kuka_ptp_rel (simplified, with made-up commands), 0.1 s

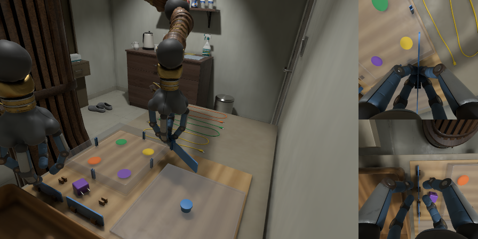R joints 107 31 -112 121 30 -106 -27, 452 -356 94, 0 0 -100, 72 70 0, 40, tips 0 -30 179, 29 0 179, 0 29 179, -29 0 179. L joints 17 66 -102 81 67 -75 -4, 658 -41 100, 1 0 -100, -27 96 0, 3, tips 0 11 177, 11 -1 177, 1 -11 177, -10 1 177. Torso joints 513. Base. Camera 950 -590 483, -37 81 -45, 89 45 7

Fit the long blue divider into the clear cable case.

R: PTP_REL {A1 -0.02, A2 -0.01, A3 0.04, A4 0.03, A5 0.01, A6 -0.05, A7 0.01}
R: GRIP(39.9)
L: PTP_REL {A1 0.35, A2 0.53, A3 -1.72, A4 3.05, A5 -0.29, A6 0.61, A7 -5.07}
L: GRIP(0.0)
